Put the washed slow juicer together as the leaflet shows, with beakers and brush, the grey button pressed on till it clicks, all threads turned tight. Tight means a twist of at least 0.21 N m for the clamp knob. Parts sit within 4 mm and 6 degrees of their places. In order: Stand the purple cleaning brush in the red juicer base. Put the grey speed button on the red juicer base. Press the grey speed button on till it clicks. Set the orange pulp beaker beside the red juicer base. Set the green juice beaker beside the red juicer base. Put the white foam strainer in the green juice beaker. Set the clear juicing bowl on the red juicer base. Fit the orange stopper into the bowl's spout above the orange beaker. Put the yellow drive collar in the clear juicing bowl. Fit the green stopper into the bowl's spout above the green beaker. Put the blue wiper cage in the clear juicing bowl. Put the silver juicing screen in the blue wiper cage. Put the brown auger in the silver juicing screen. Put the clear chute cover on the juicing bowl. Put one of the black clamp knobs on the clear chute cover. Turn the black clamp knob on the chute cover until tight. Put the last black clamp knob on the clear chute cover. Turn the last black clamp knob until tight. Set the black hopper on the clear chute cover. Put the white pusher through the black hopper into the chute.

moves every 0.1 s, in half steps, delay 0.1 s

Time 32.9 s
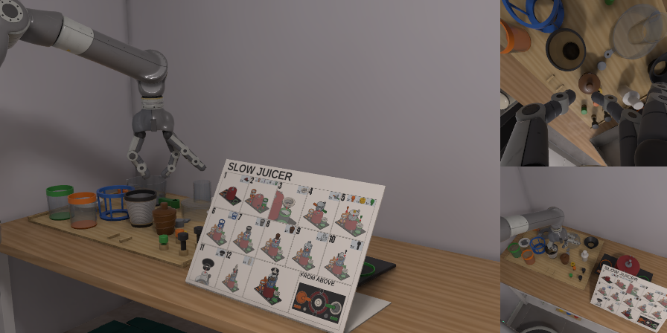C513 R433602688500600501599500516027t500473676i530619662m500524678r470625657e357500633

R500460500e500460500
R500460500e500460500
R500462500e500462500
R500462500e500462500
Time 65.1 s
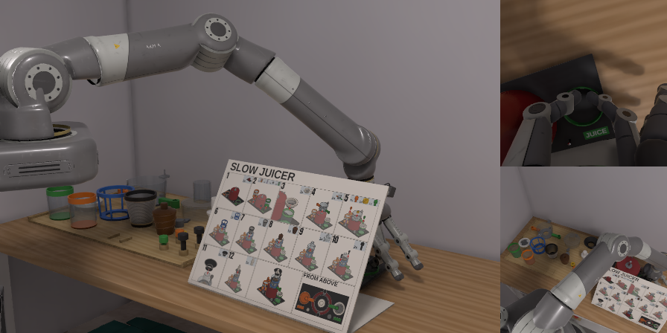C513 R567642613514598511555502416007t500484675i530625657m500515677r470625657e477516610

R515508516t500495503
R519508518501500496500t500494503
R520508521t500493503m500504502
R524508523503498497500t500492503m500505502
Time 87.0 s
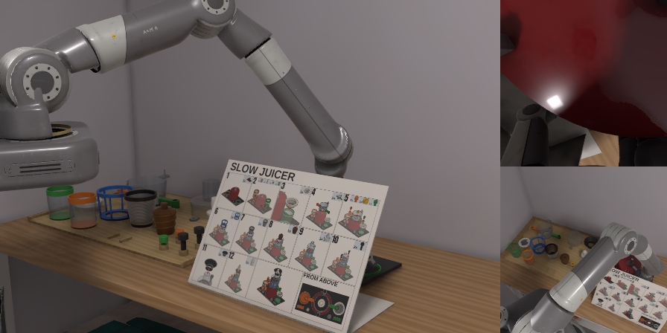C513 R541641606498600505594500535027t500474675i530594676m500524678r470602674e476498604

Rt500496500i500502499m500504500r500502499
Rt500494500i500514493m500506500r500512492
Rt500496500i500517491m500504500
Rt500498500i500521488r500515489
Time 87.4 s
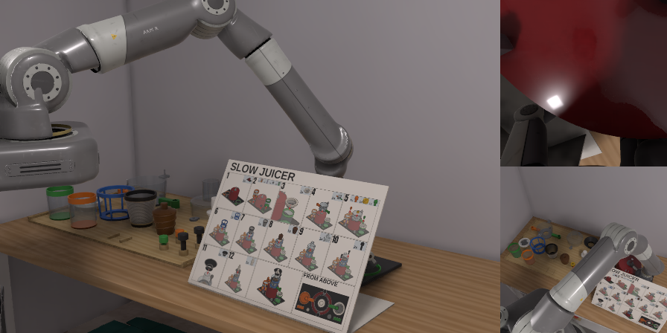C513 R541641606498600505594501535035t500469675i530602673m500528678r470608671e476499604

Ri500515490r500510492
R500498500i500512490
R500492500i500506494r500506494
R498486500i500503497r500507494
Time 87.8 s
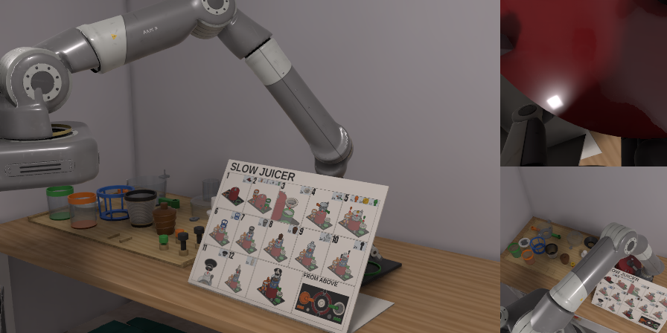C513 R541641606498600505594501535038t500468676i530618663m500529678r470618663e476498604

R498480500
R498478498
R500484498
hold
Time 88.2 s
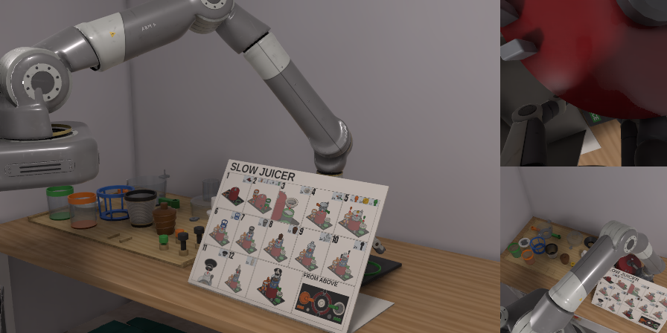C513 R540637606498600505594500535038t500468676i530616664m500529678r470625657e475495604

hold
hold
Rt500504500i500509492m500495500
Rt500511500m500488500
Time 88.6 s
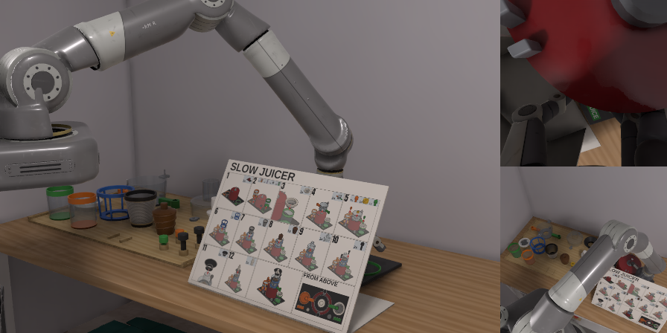C513 R540637606498600505594501535036t500469676i530616664m500529678r470625657e475495604

Rt500511500m500488500
Rt500511501m500488500
Rt500504500m500494499
Rt500505500m500496500
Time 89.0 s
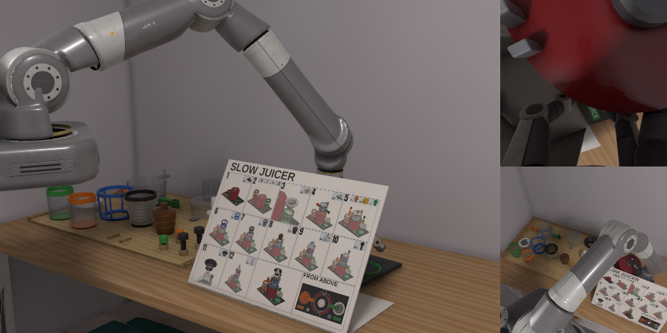C513 R540637606498600505594500535013t500480676i530620661m500516679r470625657e475495604

Rt500502499i500504496m500495498
Rt500504498i500502498m500492497r500496503
Ri500501499r500495505
Ri500501499r500494505
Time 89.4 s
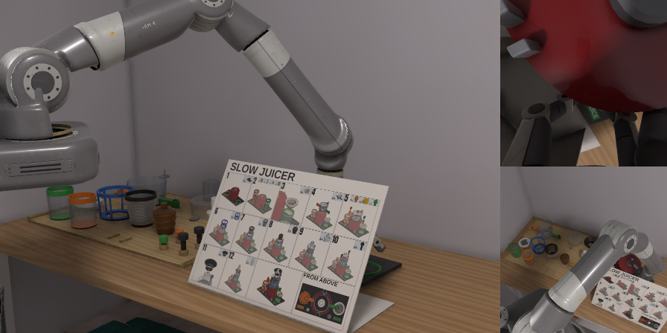C513 R540637606498600505594501535003t500484674i530618663m500510676r470621660e475495604

Rt500503499i500501499m500495498r500494505
Ri500501499m500496499
Rt500498501i500507494m500502501r500506495
Rt500504499i500505496m500494498r500503498
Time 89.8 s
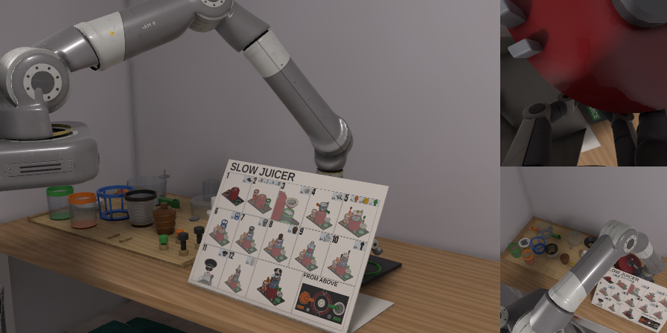C513 R540637606498600505594501535000t500485674i530617664m500507675r470618663e475495604

R500500500t500499502i500508493m500506503r500507494
R500506500t500501500i500503497m500498500r500501499
R500510500t500499502i500503497m500507503r500503497
R498512500i500504496
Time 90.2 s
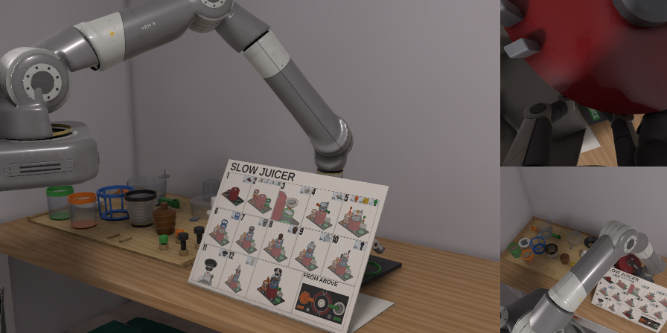C513 R541637606498600505594500535000t500485675i530620661m500508676r470621660e475495604

R498516500i500505496m500508503r500505496
R496520499m500509504
R498524500m500510504r500503497
R498528500t500499501i500501499m500511505
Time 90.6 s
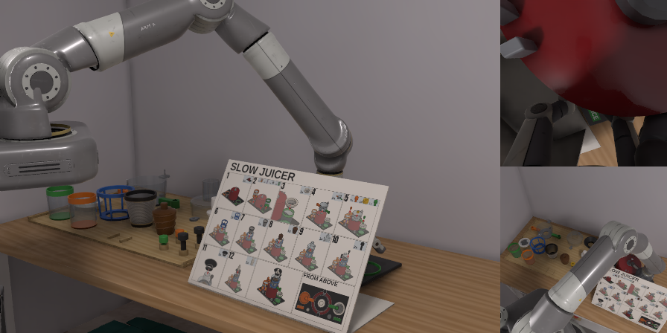C513 R541638606498600505594500535000t500485676i530625657m500508675r470625657e475496604

R498532500t500498501m500512506
R498536500m500513506
R504504501m500514507
Rm500515507
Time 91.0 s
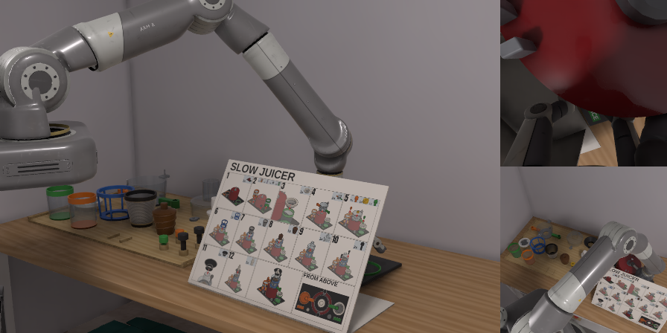C513 R541637606498600505594500535003t500484676i530625657m500511677r470625657e475496604

Rm500515506
Rm500515506
Rt500501500m500515506
R502510500500500500500m500515506
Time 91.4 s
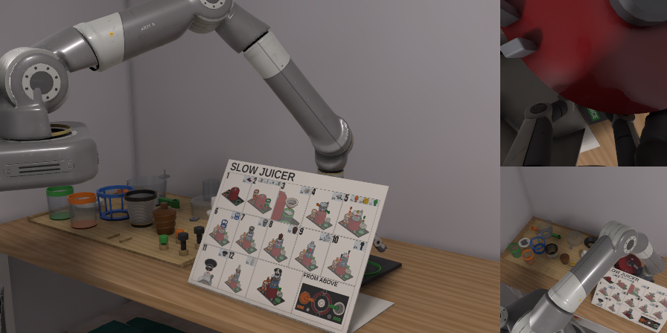C513 R541637606498600505594500535004t500484676i530625657m500511677r470625656e475496604

R502508500
R502502500m500516506
R506492499500500500500m500517506
R512470501m500509503
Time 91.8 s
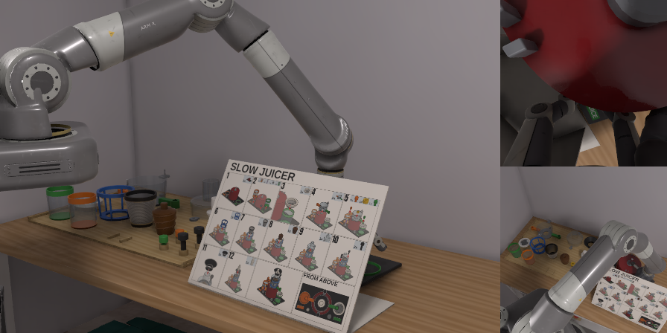C513 R542636606498600505594500535016t500485676i530625657m500524683r470625656e475495604

R518440504m500493497
R523418509m500488495
R524406511500502500500
R526394514498504500500
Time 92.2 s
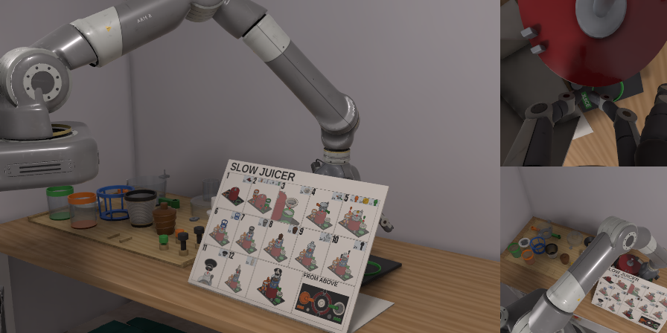C513 R547617608499600505594499534007t500485676i530625657m500515679r470625656e471487603

R519388514498506500500m500498499e470456506
R509396523500508500500e467460511
R499414535498510500500e468466516
R491438541498512502500e470476518
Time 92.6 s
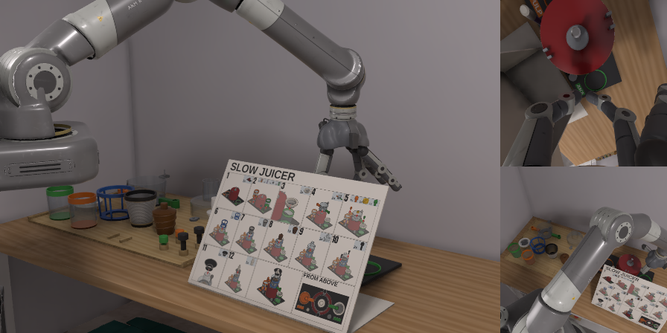C513 R548595614500600504596499527006t500485676i530625657m500514678r470625656e464477605

R485462542498512502500
R485480534498508500500
R489490520500506500500
R494496509
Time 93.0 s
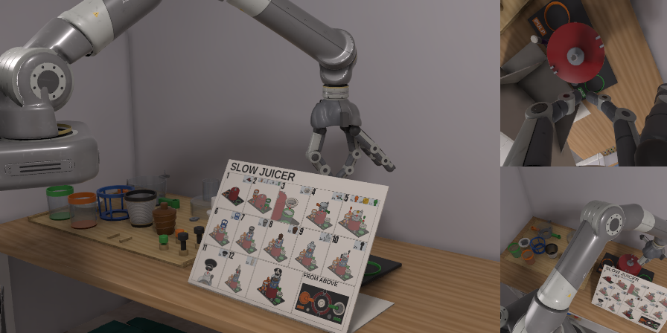C513 R545591621500600503598499521006t500485676i530625657m500514678r470625656e459475609

hold
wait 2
R500500502
hold
hold
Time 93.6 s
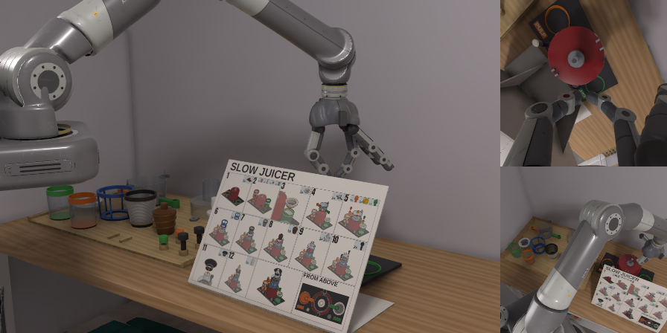C513 R545591621500600503598500521006t500485676i530625657m500514678r470625656e459475609

hold
Rt500494502i500497502m500506502r500497502
Rt500474507i500488509m500526507r500488510
Rt500445506i500477516m500550506r500476516
Rt500433499i500472517m500556502r500471518
Rt500444493i500476513m500543496r500476513
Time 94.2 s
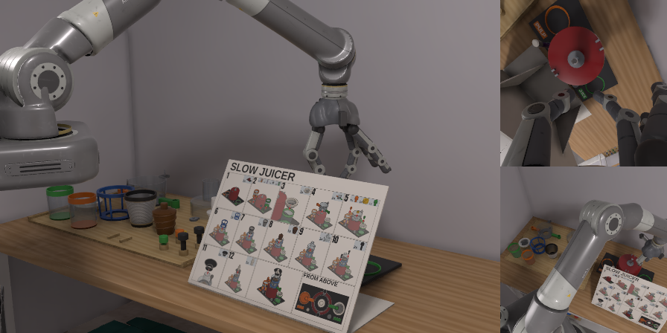C513 R545591621500600503598500521071t500453684i530610668m500548686r470609668e459475609

Rt500465492i500486507m500533493
hold
hold
R495492503t500500498i500497500m500502498r500497500
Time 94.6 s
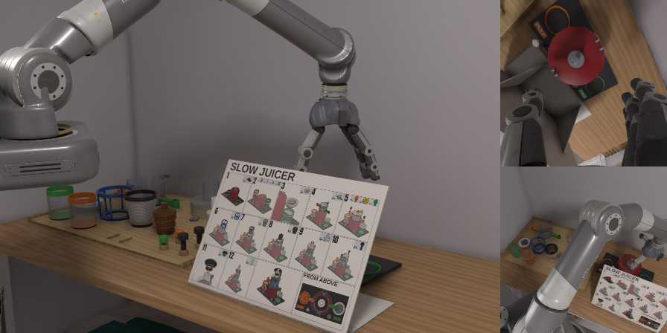C513 R545591621500600503598500521152t500408677i530591678m500588679r470591678e459475609

R490482510t500510499i500489500m500491499r500489500
R471478529498502498500t500511499i500488500m500489499r500488500
R449484548t500510500i500489500m500489500r500488500
R426496566500504500500t500509500i500489500m500489500r500488500
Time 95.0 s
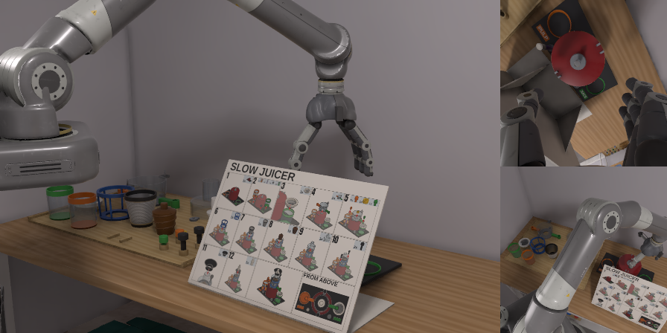C513 R539587627501600503598499520136t500419676i530578678m500578678r470578678e453470611

R414506578500506502500t500507500i500489500m500489500r500488500
R407514580498508502500t500506500i500489500m500489500r500488500e434486541
R403518581498508500500t500506499i500489500m500489500r500490500e431488543
R399518580500510500500t500507499i500496500m500496500r500495500e433488537
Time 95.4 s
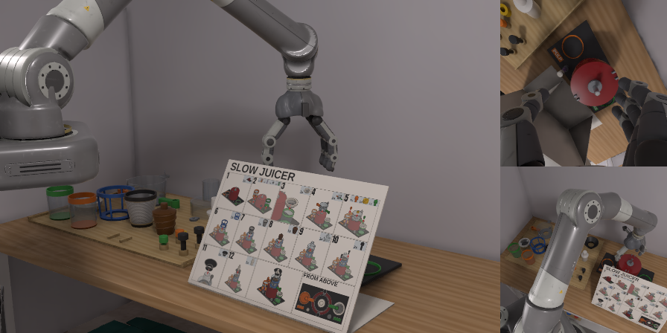C513 R519590644501600502599499514115t500426677i530565678m500565678r470564678e439467619

R398516576500510500500t500508499i500496500m500496500r500497500e434490533
R399516570500510502500t500509500i500498500m500498500e432494530
R397516572500512502500t500504501i500495500m500495500r500495500
R393518569500512500500t500501500i500498500m500498500r500499500
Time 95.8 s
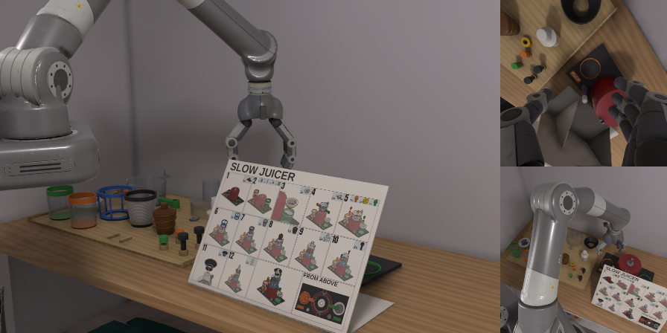C513 R499593659501600502600499507104t500434676i530562678m500562678r470561678e424465626

R392518567500510500500t500503500i500498500m500498500r500498500
R392516563500510502500t500515500i500493500m500493500r500494500
R391518560500510502500t500503500i500499500m500499500r500499500
R389518558498510500500i500502500m500502500r500502500
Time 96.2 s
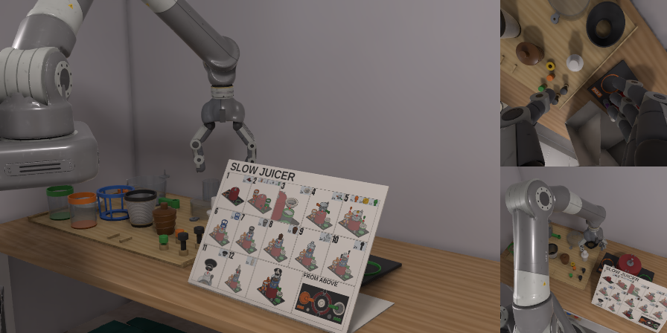C513 R475597673501600502600499498092t500441676i530557678m500557678r470557678e409465631

R386518555498512500500
R384516553500512502500
R385516549500510502500e426514511
R386516547500510500500e422518510
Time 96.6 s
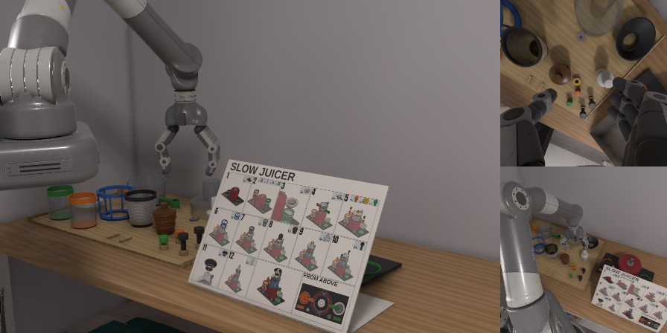C513 R447601687501600500599499488098t500438676i530560678m500560678r470560678e392468634

R382518546500510500500e425518506
R380518544500510500500
R381518540500510502500
R380516535500512502500
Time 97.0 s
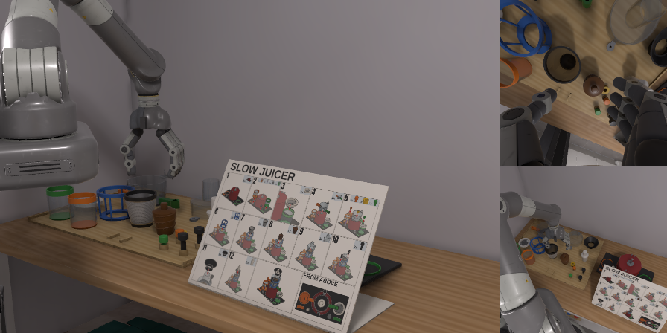C513 R424605695501600500598499481098t500438676i530560678m500560678r470560678e376472635

R378516533500512500500
R377516531502508500500
R380518527500506502500e454518494
R391522523500506502500e482510498
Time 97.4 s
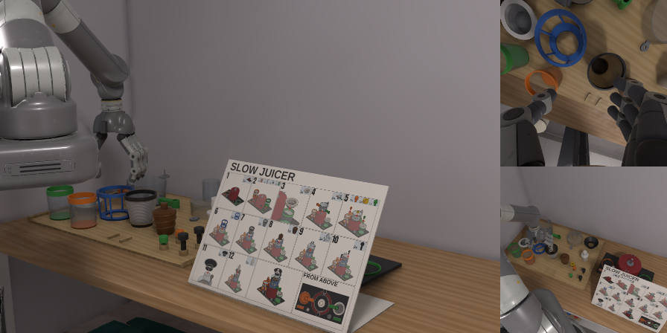C513 R393609703501600499596499473098t500438676i530560678m500560678r470560678e363477634

R406524521e495508503
R429526515e492514507
R453530508e488518508
R475530503e492518509
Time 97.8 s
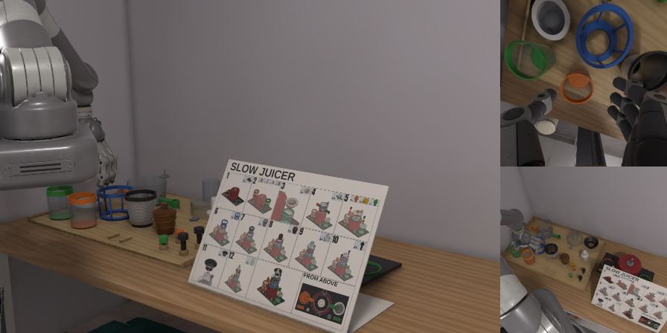C513 R377615707501600499596499472098t500438676i530560678m500560678r470560678e360481635

R492526500e498516508
R500516500e501508504
R502506500e502502502
Re502500500
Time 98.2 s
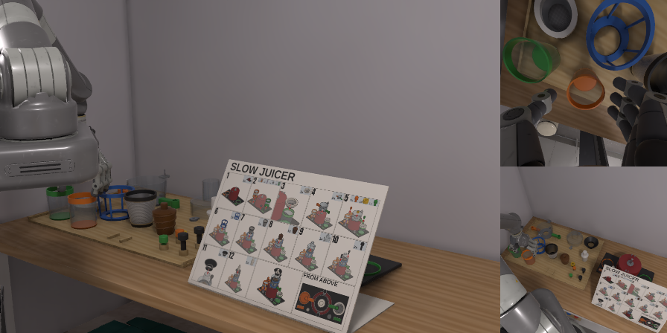C513 R376619707500600499596500472098t500438676i530560678m500560678r470560678e360483636

hold
R500498500500502500500
hold
R500500498
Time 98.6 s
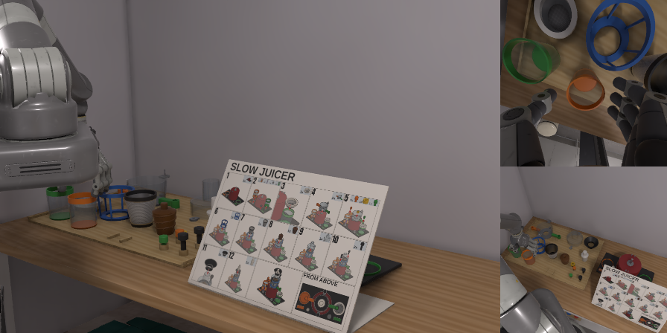C513 R376619707500600499596500471098t500438676i530560678m500560678r470560678e360483636

hold
hold
R501506496
R503512495500498500500
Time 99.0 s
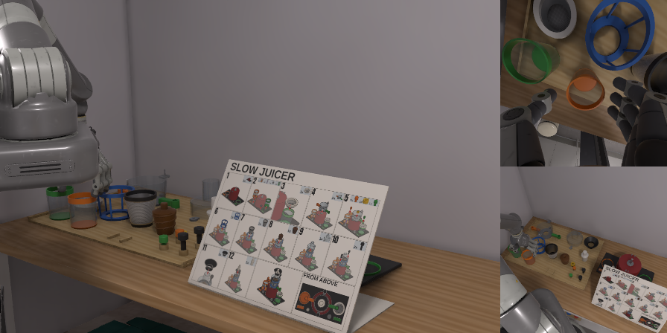C513 R376619707500600499596500471098t500438676i530560678m500560678r470560678e360483636

R504522493
R504528493
R501524494
R500514498502500500500
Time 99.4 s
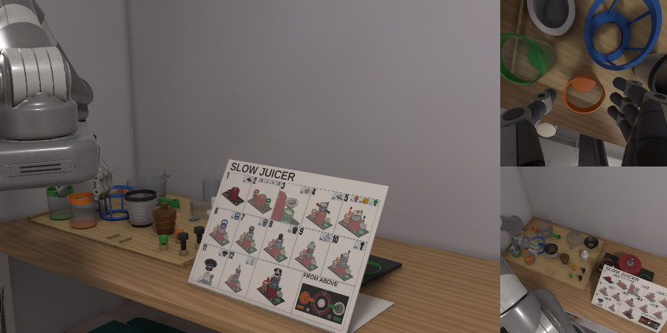C513 R377625705500600499596499472098t500438676i530560678m500560678r470560678e360486638

R500506498
hold
hold
hold
